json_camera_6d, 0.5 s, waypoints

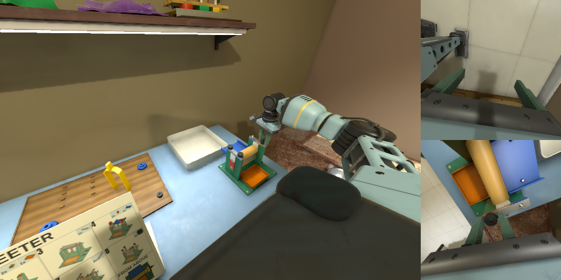R 275 4 725, 1 81 58, -40 -53 75, 32. L -258 997 379, 1 81 59, -83 33 -44, 110. Base. Camera 1446, 0 -81 -59
{"right": {"position": [0.275, 0.004, 0.725], "rotation": [-0.915, 0.242, -0.322, -0.403, -0.531, 0.745], "gripper": 0.032}, "left": {"position": [-0.258, 0.997, 0.379], "rotation": [0.551, 0.486, -0.678, -0.834, 0.330, -0.442], "gripper": 0.110}, "base": [0.000, 0.000, 0.000]}

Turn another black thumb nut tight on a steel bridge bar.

{"right": {"position": [0.275, 0.004, 0.725], "rotation": [-0.962, -0.156, 0.224, 0.273, -0.564, 0.779], "gripper": 0.018}, "left": {"position": [-0.258, 0.997, 0.379], "rotation": [0.551, 0.486, -0.678, -0.834, 0.329, -0.442], "gripper": 0.110}, "base": [0.000, 0.000, 0.000]}
